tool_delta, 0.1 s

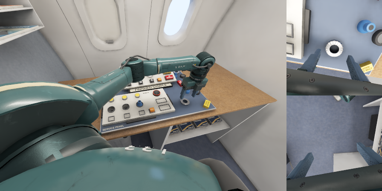R 482 272 -164, 1 100 1, -37 0 93, 110. L 257 391 389, 0 100 0, 98 0 22, 66. Base. Head 36 45. Camera 473, 0 71 71, 100 0 0

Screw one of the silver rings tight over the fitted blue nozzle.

R500500500 L501500507500500499500 B500500500
